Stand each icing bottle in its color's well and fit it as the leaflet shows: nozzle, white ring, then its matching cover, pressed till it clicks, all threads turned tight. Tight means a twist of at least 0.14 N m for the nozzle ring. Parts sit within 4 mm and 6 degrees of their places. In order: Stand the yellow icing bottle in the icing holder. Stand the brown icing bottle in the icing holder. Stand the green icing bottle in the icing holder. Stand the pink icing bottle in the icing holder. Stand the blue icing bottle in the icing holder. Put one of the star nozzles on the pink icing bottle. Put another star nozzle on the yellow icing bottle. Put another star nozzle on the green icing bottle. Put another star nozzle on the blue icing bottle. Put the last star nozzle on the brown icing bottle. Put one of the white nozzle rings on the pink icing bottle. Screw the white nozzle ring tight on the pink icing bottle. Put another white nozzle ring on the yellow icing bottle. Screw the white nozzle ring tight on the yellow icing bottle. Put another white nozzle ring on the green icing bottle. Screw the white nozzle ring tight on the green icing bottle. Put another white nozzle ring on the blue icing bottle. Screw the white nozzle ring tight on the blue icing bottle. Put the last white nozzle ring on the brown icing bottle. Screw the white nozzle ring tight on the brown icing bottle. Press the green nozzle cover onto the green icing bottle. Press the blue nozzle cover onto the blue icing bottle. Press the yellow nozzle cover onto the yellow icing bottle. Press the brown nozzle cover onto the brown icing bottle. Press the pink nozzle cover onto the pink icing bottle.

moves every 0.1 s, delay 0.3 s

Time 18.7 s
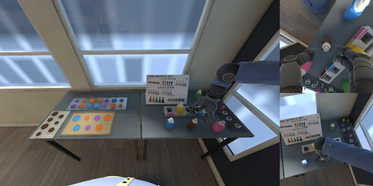C542 R602649347500600500447500585054t500461676i515538678m485538678e674522278

R499511500500496500500
R498523499500493500500
R499531499500495500500e499515509
R499533500500498500500
R499527499
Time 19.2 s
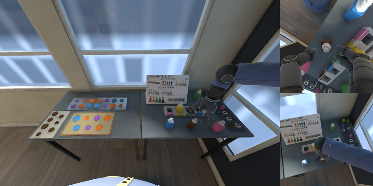C542 R602652347500600500443500582054t500461676i515538678m485538678e674524279

R498517499e504519501
R499507498e505517498
R499501498e504509497
hold
hold
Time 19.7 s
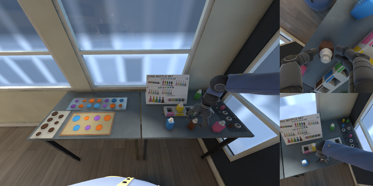C542 R602667347500600500441500581054t500461676i515538678m485538678e674534283

hold
hold
R499498500
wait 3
Rt500505500i500495500m500495500
R499498500
Rt500505500m500495500
Rt500504500i500495500m500495500
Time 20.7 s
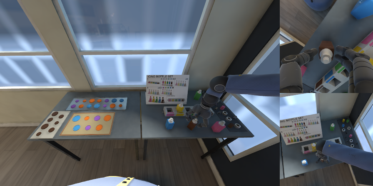C542 R602667347500600500441500581054t500461676i515538678m485538678e674534283

Rt500502500i500499500m500499500
Rt500505498i500497499m500497499
Rt500510497i500494498m500494498
Rt500512497i500492498m500492498
R500496501500501500500t500512497i500491498m500491498
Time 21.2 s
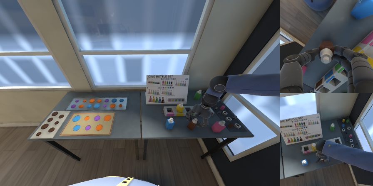C542 R602667347500600500441500581043t500466676i515532678m485532678e674534283

R504492503500502500500i500491498m500491498
R510488508500505500500i500490498m500490498
R518485514500507500500
R525483519500509499500
R531483523500512499500e502494493
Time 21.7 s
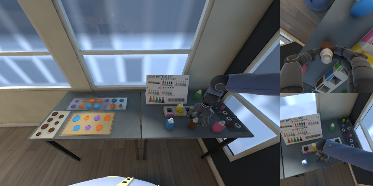C542 R604665348500600500443500582040t500468676i515531677m485531678e674534282

R534483527500513500500e501495495
R535483528500512500500e501497496
R536484528501512499500e500498499
R536486527501513499500e499498501
R535487528500513499500
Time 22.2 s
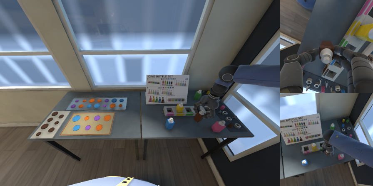C542 R622656362499600499463500593040t500468676i515531678m485531678e676530278

R536489528500512499500
R535490528501512499500
R534494526501512499500e494502512
R529498523501510499500
R521502517501508499500
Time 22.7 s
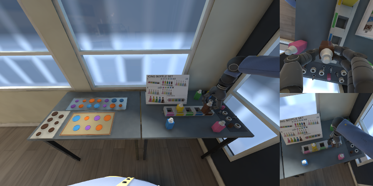C542 R643651378499600499486500599040t500468676i515531678m485531678e674529281

R512504509501505499500
R504503503500502499500
R500501500500501499500
hold
hold
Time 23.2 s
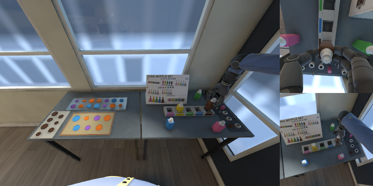C542 R654652386499600500499500600040t500468676i515531678m485531678e672531284

hold
R499501498
R500505498501501500500
R500509498
R499512498
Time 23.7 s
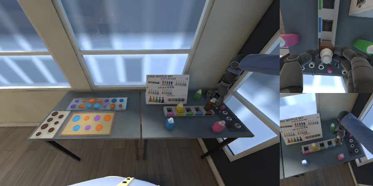C542 R654653386500600500499500600040t500468676i515531678m485531678e672531285

R498516499
R498519500e497510509
R499516499
R499509499
hold
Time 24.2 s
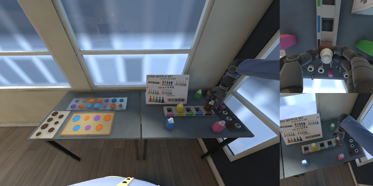C542 R654662386500600500500500600040t500468676i515531678m485531678e672536286

R498499499
hold
hold
R499500499t500509498i500493499m500493499
Rt500503500i500498500m500498500
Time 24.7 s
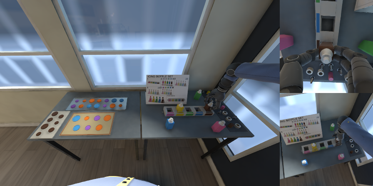C542 R654665386500600501500499600040t500468676i515531677m485531678e673537287

Rt500499500i500501500m500501500
Rt500498500i500502500m500502500
Ri500502500m500502500
hold
hold
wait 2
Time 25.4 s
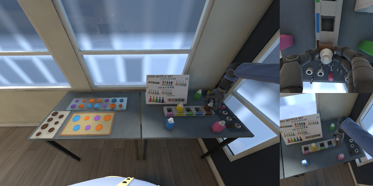C542 R654666386500600500500500600045t500465676i515533678m485533678e672537287

R499487499t500497500i500503500m500504500
R499475500t500496500i500504500
R498463502500503500500t500496500
R498456505500506499500m500502500e495482502
R498458517499509499500i500501500e487482515
R497464532499511500500e480488528
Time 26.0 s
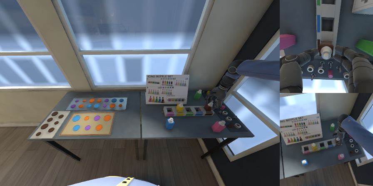C542 R654659386500600501501499600051t500462676i515536678m485537678e673535285

R496477543499512500500e474496538
R496487548500513500500e470502544
R495497550500513499500e466508547
R496502549501512499500e464513548
R496507546501512499500
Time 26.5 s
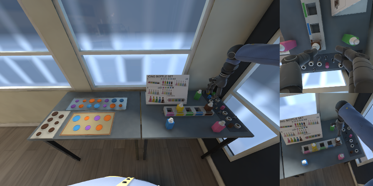C542 R653641401499600500520500598054t500461676i515537678m485538678e665527295

R496510542501511499500
R496512532501509499500
R498511522501507499500
R499507511501504499500
R499504503
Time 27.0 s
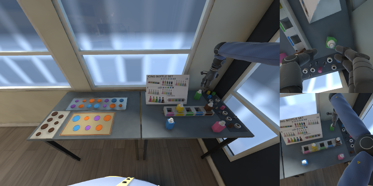C542 R652645427499600499542501591054t500461676i515538678m485538678e646533318

R499501500
hold
hold
hold
hold
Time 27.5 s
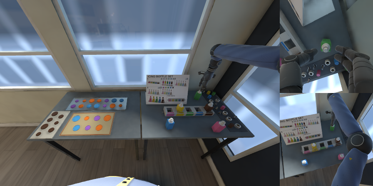C542 R652648431500600500546500589054t500461676i515538678m485538678e640538325

hold
R499497498
hold
R499498498
hold
hold
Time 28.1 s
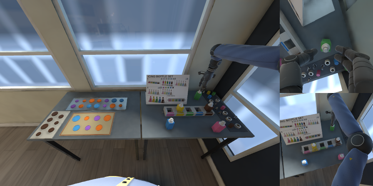C542 R652648431500600500546500589054t500461676i515538678m485538678e641538324

hold
R500508496
R501519495
R501530496e498521505
R500535498e496521506
R498529499e496521506
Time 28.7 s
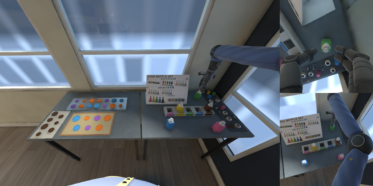C542 R653651431500600500546500589054t500461676i515538678m485538678e641539324

R498520498e495518506
R499508498e497513504
R499501498e496508504
R499498499
hold
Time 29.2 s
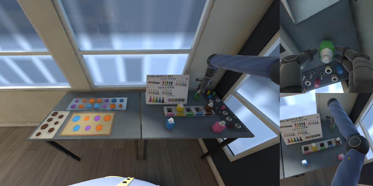C542 R653667430500600500546500589054t500461676i515538678m485538678e641548325

hold
hold
Rt500505500i500495500m500495500
hold
Rm500495500
Rt500504500i500496500m500495500
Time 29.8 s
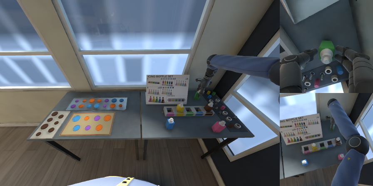C542 R653667430500600500546500589054t500461676i515537678m485538678e641548325

Rt500502500i500499500m500499500
Rt500506499i500496499m500496499
Rt500511497i500492498m500492498
Rt500511497m500491498
R497495497500499500500t500512497i500490498m500489498
R494491493500497500500i500490498
R488486486500495500500t500512497
R481482479500494500500
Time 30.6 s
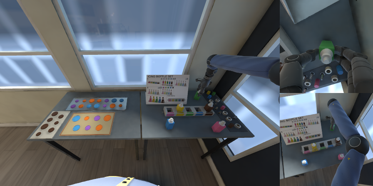C542 R653667430500600500546500589041t500468676i515532678m485532678e642547325

R473479472500492500500
R467479465500490500500e521483476
R464480461500489500500e519483477
R463481460499488501500e516485479
R463483460499488501500e514488481
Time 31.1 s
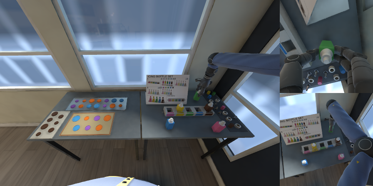C542 R645660421501600500537499593040t500468676i515531678m485531678e650541317

R463486460499489501500e512491483
R463488460499489501500e510492485
R464491462498489501500
R469495468499491501500
R476502475499493501500
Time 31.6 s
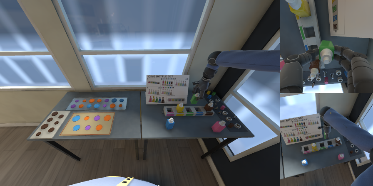C542 R625652401501600501516498599040t500468676i515531678m485531678e660531303

R485506484499495500500
R492505493499497500500
R497502498
hold
R499498499
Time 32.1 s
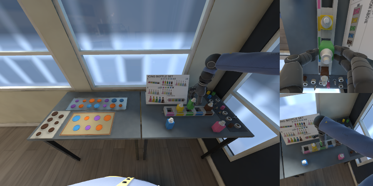C542 R611651386501600501500499600040t500468676i515531678m485531678e664530298

hold
hold
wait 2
R498498500
hold
hold
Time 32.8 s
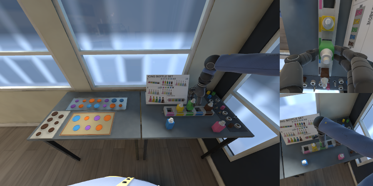C542 R610653385500600500499500600040t500468676i515531678m485531678e664531298

hold
R498501500500501500500
R498505500500502500500
R498509499e499505503
R498512499
R499517499
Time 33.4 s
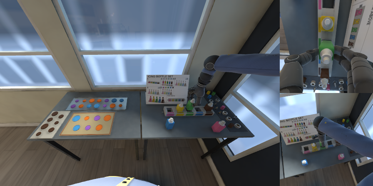C542 R610654385500600500500500600040t500468676i515531678m485531678e663531299

R499520499
R499516499
R499509499
R498503499
R498499499
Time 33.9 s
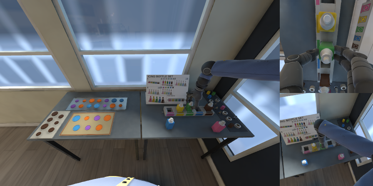C542 R610663385500600500501500600040t500468676i515531678m485531678e663536301

hold
hold
R499499499t500506499i500495499m500495499
Rt500501500i500500501m500499500
Rt500499500i500502500m500502500
Rt500497500i500503500m500503500
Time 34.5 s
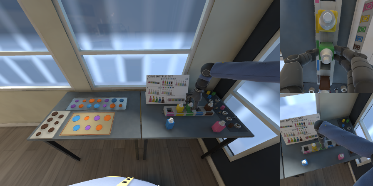C542 R610665385500600500501500600040t500468676i515531678m485531678e663537302

hold
hold
Rt500499500
Rt500499500
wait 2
R499487500t500496500i500504500m500503500
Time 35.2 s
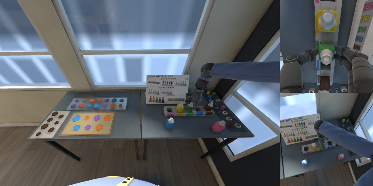C542 R610665385500600500501500600048t500464677i515534678m485535678e663538301

R499475499500499500500e500488497
R501463497500493500500i500503500e501480493
R504457493500485500500t500499500e503477488
R513459484499476500500e509476478
R523466473499470500500
R530477466499468500500
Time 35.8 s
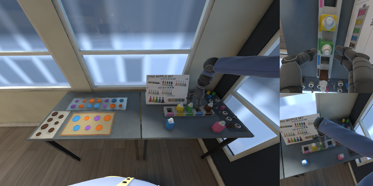C542 R611654385500600501493499600054t500461677i515538678m485537678e664532299

R533487462499468500500
R534494462499468500500e522500458
R534497462499467500500e520501458
R533501462499467500500e519505458
R533505461499468500500e519509456
